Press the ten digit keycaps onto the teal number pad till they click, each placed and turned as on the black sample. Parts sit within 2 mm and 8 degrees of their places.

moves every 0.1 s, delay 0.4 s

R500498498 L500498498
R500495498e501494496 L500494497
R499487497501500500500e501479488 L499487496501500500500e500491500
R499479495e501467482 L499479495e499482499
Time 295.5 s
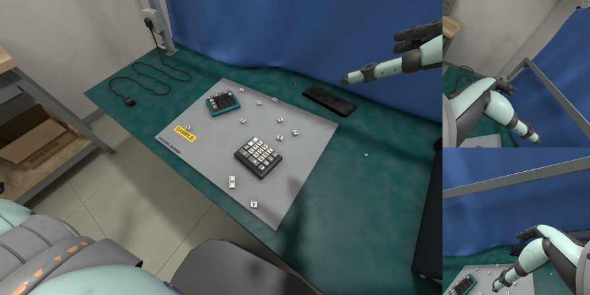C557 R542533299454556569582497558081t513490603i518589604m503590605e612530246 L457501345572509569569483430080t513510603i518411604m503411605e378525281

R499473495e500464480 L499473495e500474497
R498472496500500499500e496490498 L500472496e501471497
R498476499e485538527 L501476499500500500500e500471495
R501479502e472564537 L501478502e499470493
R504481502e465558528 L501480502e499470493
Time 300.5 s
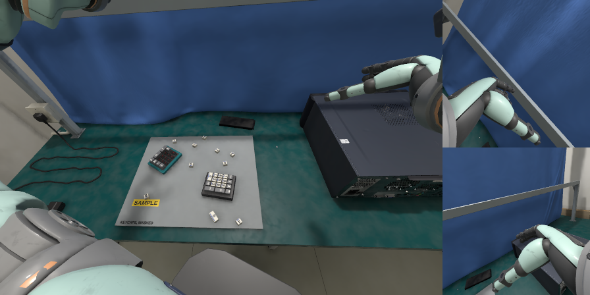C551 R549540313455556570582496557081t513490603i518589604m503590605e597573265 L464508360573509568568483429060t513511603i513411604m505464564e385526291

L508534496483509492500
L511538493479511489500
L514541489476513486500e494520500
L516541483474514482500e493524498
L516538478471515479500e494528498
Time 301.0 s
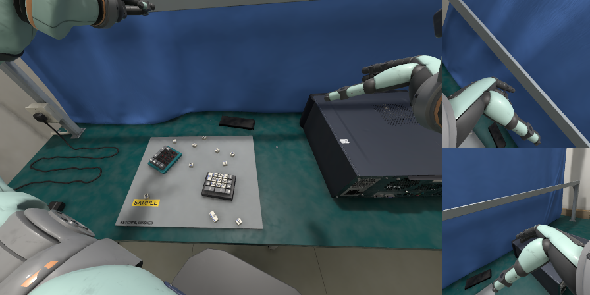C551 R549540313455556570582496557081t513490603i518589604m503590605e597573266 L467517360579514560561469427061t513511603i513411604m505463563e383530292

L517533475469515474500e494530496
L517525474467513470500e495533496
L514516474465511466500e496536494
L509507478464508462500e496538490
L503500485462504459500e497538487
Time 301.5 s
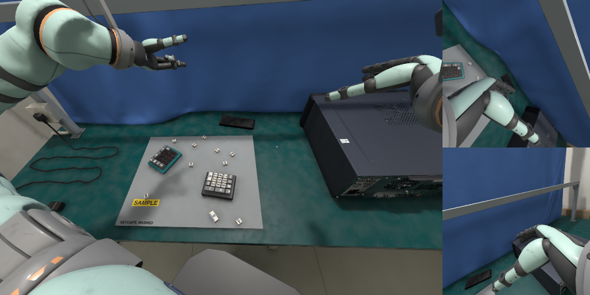C551 R549540313455556570582496557081t513490603i518589604m503590605e597572265 L476541351595506530522419446061t513511603i513411604m505463563e380543292

L496497494460500458500e499540485
L488498504459496458500e502542483
L481503513457493459500e503541480
L475512520455491460500e505539477
L472524523453489462500e507537475
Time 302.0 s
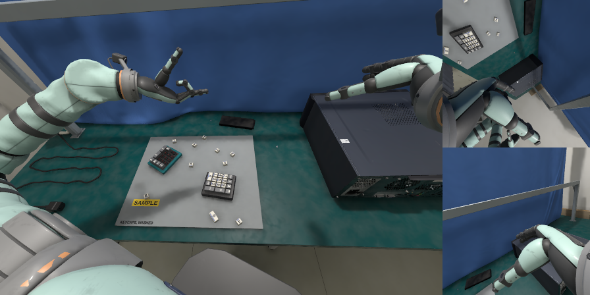C551 R549539313455556570582496557081t513490603i518589604m503590605e597572265 L481546341588461527458409503061t513511603i513411604m505463563e377563287

L472537522452488465500e508534473
L474549518452489469500e510532473
L479558512452491472500e511529473
L486562503453493474500e512525473
L493563493455495476500e512522473
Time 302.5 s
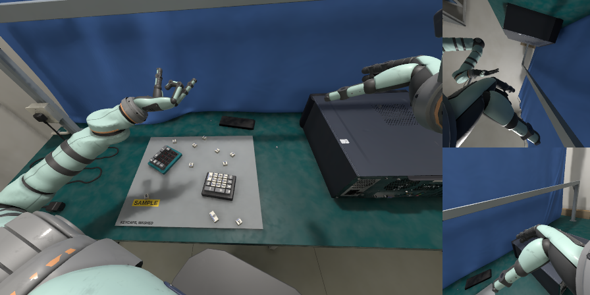C551 R549540313455556570582496557081t513490603i518589604m503590605e597573265 L466554353535459584407498538061t513511603i513411604m505463563e379584275

L501561485458498479500e513520475
L506554479461500481500e513517477
L511546475465502482500e512513479
L513538472469503484500e511511481
L514529473474504486500e510509484
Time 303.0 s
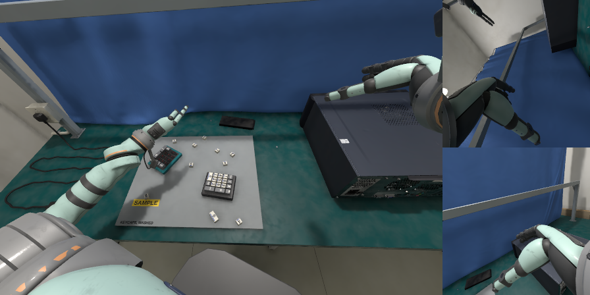C551 R549540313455556570582496557081t513490603i518589604m503590605e597573266 L457591356518531593421562495061t513511603i513411604m505463563e385599259

L514522475478504488500e509508487
L512515479483504490500e508506490
L509509484488503492500e506504493
L506505489492502495500e503502496
L503502494e501501499
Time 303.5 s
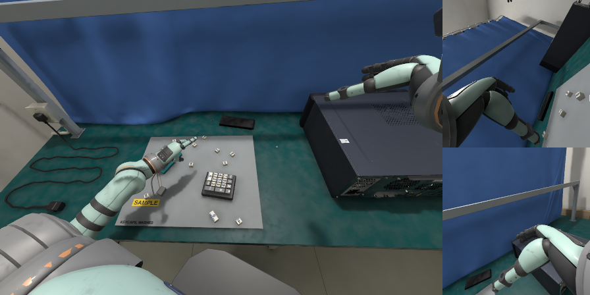C551 R549540313455556570582496557081t513490603i518589604m503590605e597573266 L463613343536568564440569460061t513511603i513411604m505463563e392607247

Le500500501
hold
hold
hold
hold
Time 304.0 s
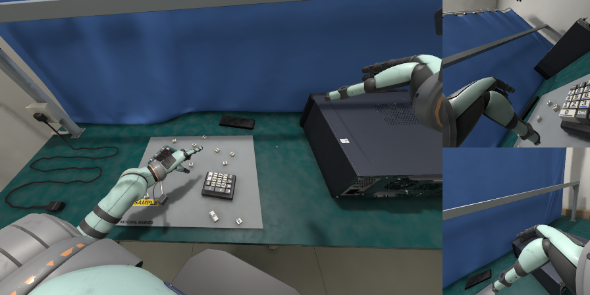C551 R549539313455556570582496557081t513490603i518589604m503590605e597572266 L468619335548574547447567448061t513511603i513411604m505463563e395609243

L501497498
hold
L500497498
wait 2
L503498501498502501500t500498501i500502501
L507498504496504504500t500493501i500507501
L514498508493508508500t500490498i499511496
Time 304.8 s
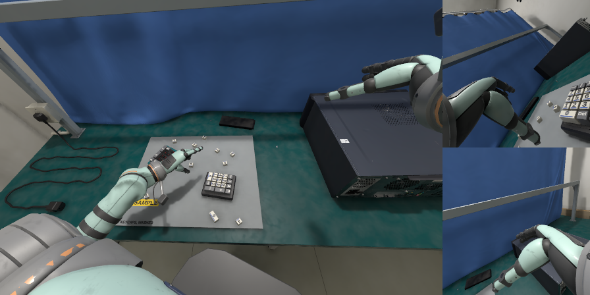C551 R549540313455556570582496557081t513490603i518589604m503590605e597573266 L468619335548574547447567448061t513511603i513411604m505463563e395609242

L522499513489511513500t500488494i500512493
L528503517487514518500i500512487e502492574
L532508519486517522500i500510490e508483585
L533515519487517523500t497501492i500510493e518478583
L531521519489516523500i501510498e529481572
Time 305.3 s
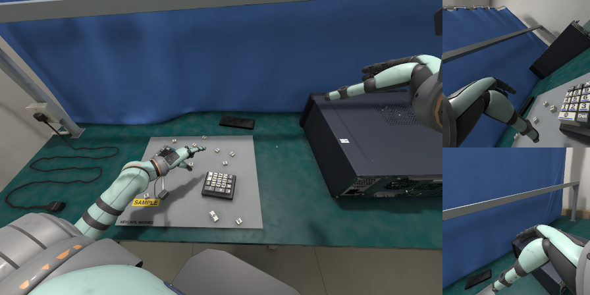C551 R549540314455556570582496557081t513490603i518589604m503590605e597573266 L471619337546580539439560448053t512506604i513419605m505463563e394609251

L526525515492514520500t499501487i501505499
L520526510494511515500t500494492i501504500
L513521505497506509500t500490495i500502500
L507513501499503504500t501490497
L502505499t499500500i500503499m500500499
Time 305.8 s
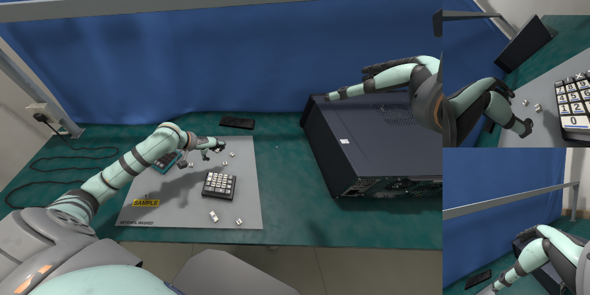C551 R549540313455556570582496556081t513490603i518589604m503590605e597573265 L486626345520597509412522459031t514492602i513434592m505463563e402601292

L500501499t500493498i502510496m500500497
Lt500498500i500499500m500501500
L501498499i500497501m500500501
L501498499500501501500i499497502
L504502496501504501500t501499500i500500501
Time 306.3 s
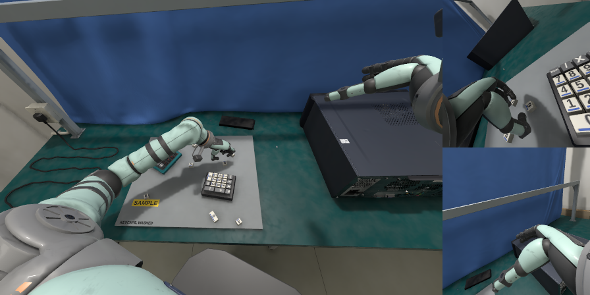C551 R549540313455556570582496557081t513490603i518589604m503590605e597572265 L493638350500600500404500472019t514484591i514441591m505463563e411601302

L507506494501506500500t501496498i501506498m500500499
L505507496500505500500t500498500i500501500m500500499
L501508498t500495499i500504499
L500509499t500500501i499498501
L500509499m500500501
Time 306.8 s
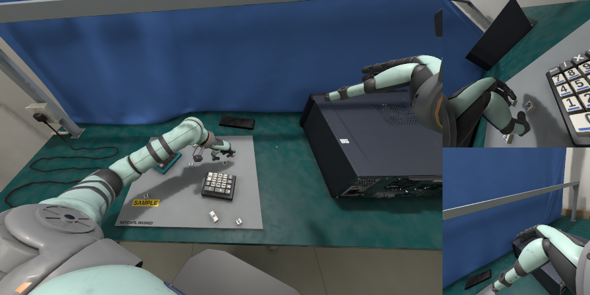C551 R549540313455556570582496557081t513490603i518589604m503590605e597572265 L493638350500600500404500473017t514482591i514441591m505463563e412601302

L500505499
hold
Li500499500
hold
Lt500497500i500503500
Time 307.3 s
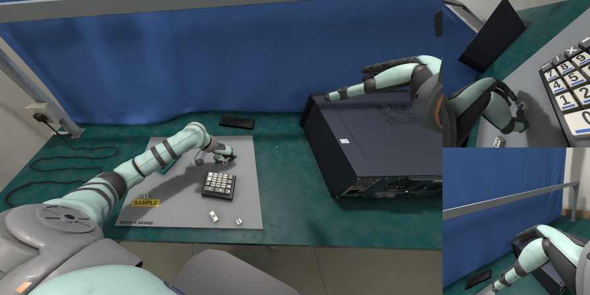C551 R549540313455556570582496557081t513490603i518589604m503590605e597572265 L495644348500600500402500478012t514478590i514444591m505463562e414603301

Lt500495500i500505500
hold
Li501505500
Li501505500
Lt501498499i501505500
Lt500498500i500504500
Lt500501499i500501499
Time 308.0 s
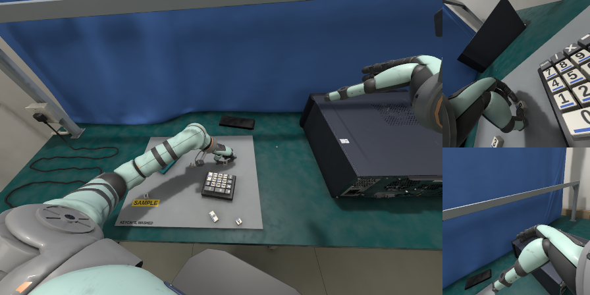C551 R549540313455556570582496557081t513490603i518589604m503590605e597572265 L495645348500600500402500478007t514475591i515447592m505463563e414603301

Lt500498498i500503498m500500498
L500499499m500500497
Lt501496498i501504498
Lm500500497
L500496499m500500497
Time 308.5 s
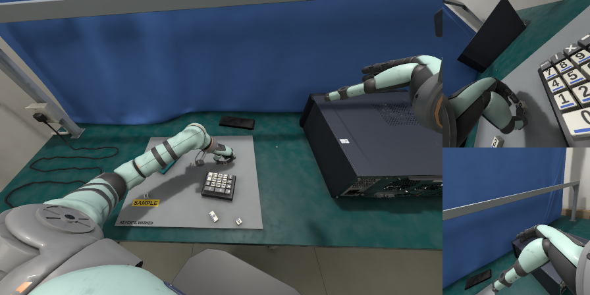C551 R549540313455556570582496557081t513490603i518589604m503590605e597572265 L495645348500600500402500478005t514475591i515451592m505463563e414603301

L500489499t500496499
L500481499m500500497
L494471499500502500500e494489507
L485466499500505500500
L468476500500510500500t500496498m500499498
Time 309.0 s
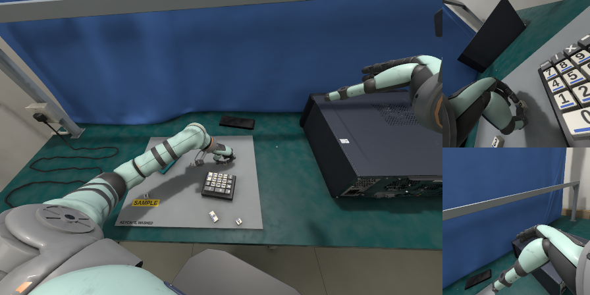C551 R549540313455556570582496557081t513490603i518589604m503590605e597572265 L494644348500600500402500478005t515475590i516451591m505463558e414603301

L452489501500514500500
L442496502500517500500e471484488
L437498502500518500500e474485487
L436499502499519501500e477483489
L436499502499519501500e482483493
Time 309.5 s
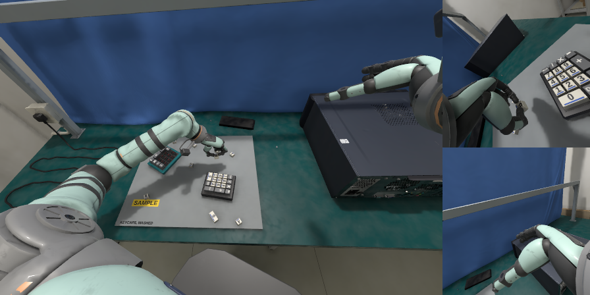C551 R549540313455556570582496557081t513490603i518589604m503590605e597572265 L484631349500600501401500489005t515475591i516451591m505463555e406596303

L436499502500519501500
L437499501500519501500
L444499501500517501500
L453500501500514501500
L470504500499509501500
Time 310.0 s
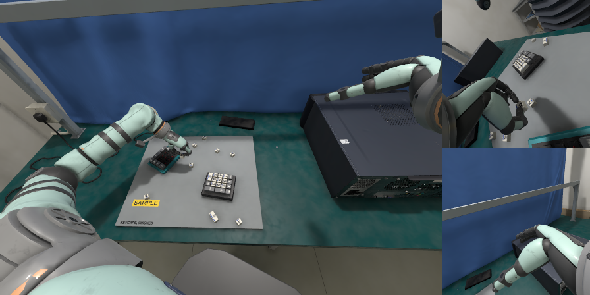C551 R549540313455556570582496557081t513490603i518589604m503590605e597573265 L450631350500600500403500524005t514475591i516451591m505462554e392586296

L486509499499504501500
L495506499500502501500
L499501499
hold
hold
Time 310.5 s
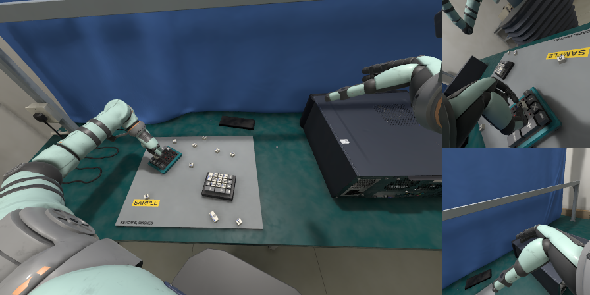C551 R549540313455556570582496557081t513490603i518589604m503590605e597573265 L426632351500600500411500546005t514475591i516451591m505462554e388580295

L502500501500501500500
L504501504500502500500
L504500503
hold
hold
hold
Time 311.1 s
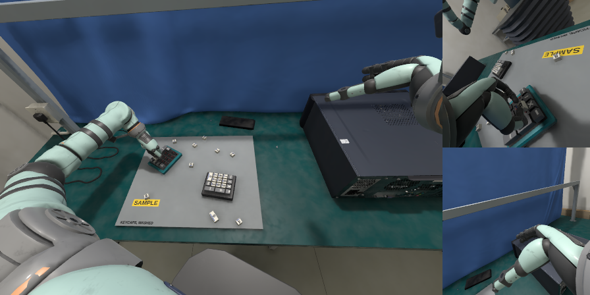C551 R549540313455556570582496557081t513490603i518589604m503590605e597573265 L425634351500600500412500548005t514475591i516451591m505462554e389581296

L500500498501500501500
L501503498502500502500
L501505499502500502500
L501506499
hold
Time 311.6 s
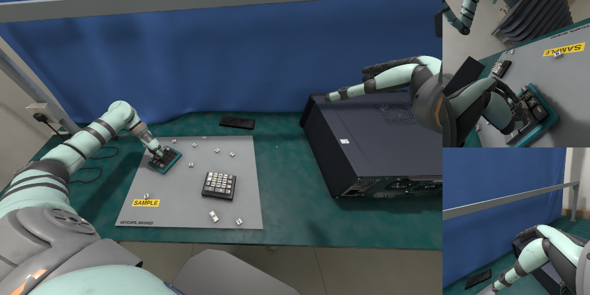C551 R549540313455556570582496557081t513490603i518589604m503590605e597573265 L426635353500600500413500550005t514475591i516451591m505462554e390581297

L500500498
hold
hold
Lt500497499i500503499
L500499499t500499500i500501500
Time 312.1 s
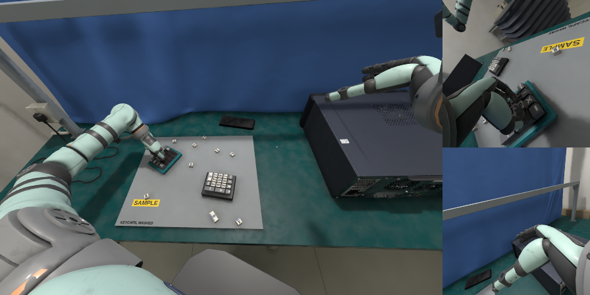C551 R549540313455556570582496557081t513490603i518589604m503590605e597573265 L426638353497600502413497550005t514475591i516451591m505462554e391583297

L500498499t500501500i500499500
L501496499t500502500i500498500
L501491500501500501500t500503500i500497500
L501488500501500502500t500501500i499496500m500501503
L501491499t500499500m500501505
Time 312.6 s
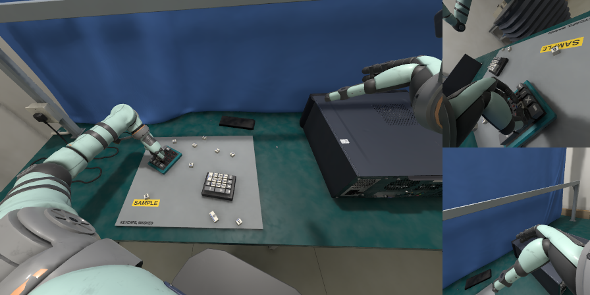C551 R549540313455556570582496557081t513490603i518589604m503590605e597573265 L426638353497600502413497549005t514475591i515451592m505462554e391583297

Lm500501506
Lm500500505
hold
L500499499t500497500i500503500m500500502
L499502501t500495500i500505500
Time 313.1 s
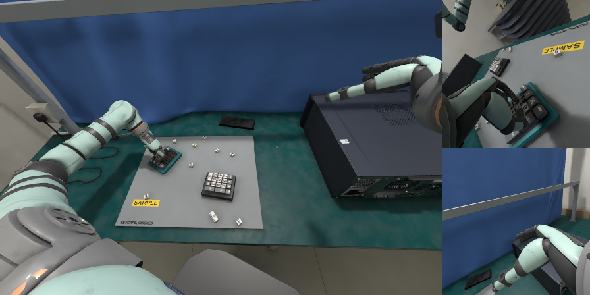C551 R549540313455556570582496557081t513490603i518589604m503590605e597573265 L426635353496600503413495549008t514476591i515447591m505463558e390581297

L498505502
L498504501i500505500
L500502500i500505500
L500502499t500498500i500505500
L500504499t500497500i501505500
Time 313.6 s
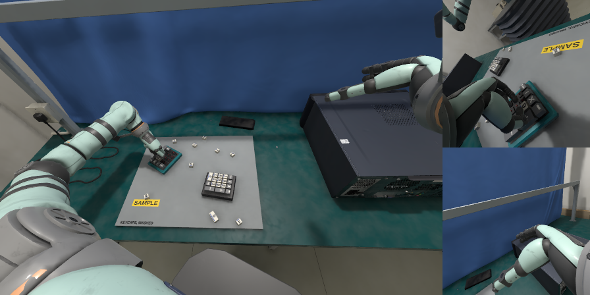C551 R549540313455556570582496557081t513490603i518589604m503590605e597573265 L426636354496600503413495550003t514473591i515449592m505464562e390581297

L499508499t500496500
L498512499t500496500i500502500
L497512499t500496500
L497509499
L498495499
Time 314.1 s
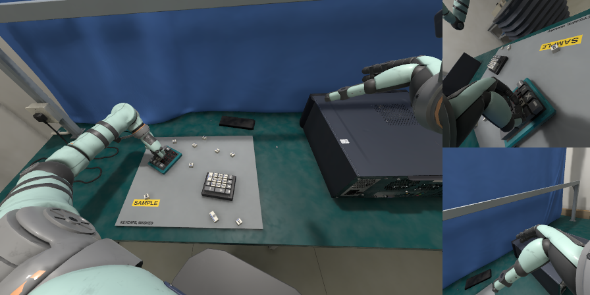C551 R549540313455556570582496557081t513490603i518589604m503590605e597573265 L425639354496600503413495549000t514469591i516457591m505464562e391583298

L500481498
L501480498t501500499
Lt501497498i501503498m500500499
Lt501496497i501504497m500500497
L501497499i501504498
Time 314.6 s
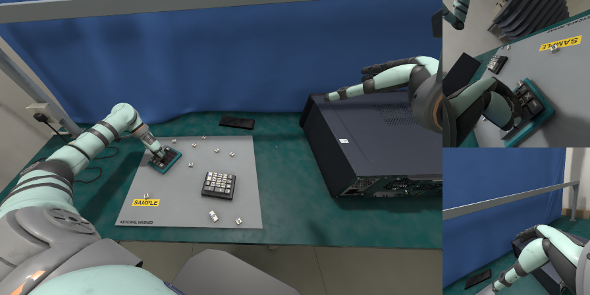C550 R549540314455556569582497557081t513490603i518589604m503590605e596573266 L425638355495600503413495549000t514466591i516457591m505464562e391583299

Lm500500497
Lm500500497
L500499499t500498499i500502499
L500498499
Li500501499
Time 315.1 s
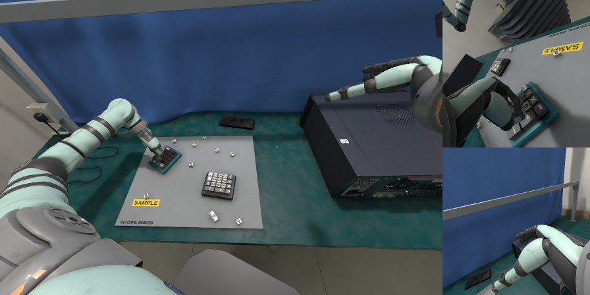C551 R549540313455556570582496557081t513490603i518589604m503590605e597573265 L425634354496600503413495549000t515466590i516457591m505463559e390580298

hold
hold
L500499493500502500500t500499499
L499499485500506500500t500503500i499497500m500500502
L497498469499513499500t500510502i499488501m500501503
L496498452499519499500t500514501i498483501m500501504e482496476
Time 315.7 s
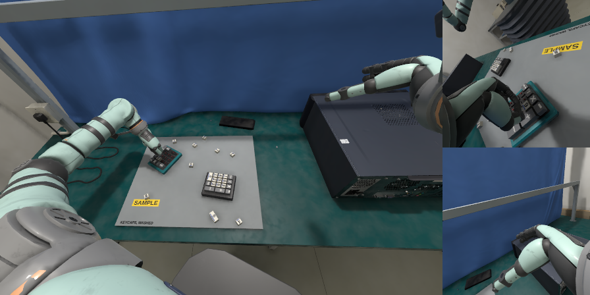C551 R549540313455556570582496557081t513490603i518589604m503590605e597573265 L425634354496600503413495549000t514466590i516457591m506463557e390580298

L495498442499524499500t500513501e480494471
L495498438497526498500m500499503e481491471
L495500443497523498500t500503499
L496502452497520499500
L497507469498513500500
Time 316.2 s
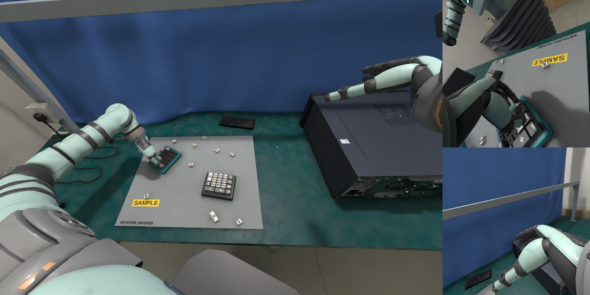C551 R549540313455556570582496557081t513490603i518589604m503590605e597573265 L424634341497600503424496565005t514474591i515448592m506464559e384578290

L499511485499506500500
L500507494
L500501497
hold
hold
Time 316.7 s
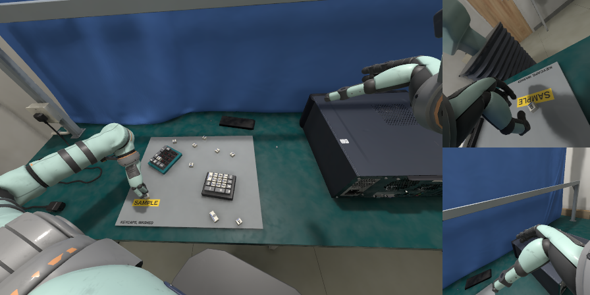C551 R549540313455556570582496557081t513490603i518589604m503590605e597573266 L422636315500600501453499589017t514481590i514440592m506463562e377575278

hold
hold
hold
hold
hold
L500507498500502500500t500498500i500501499
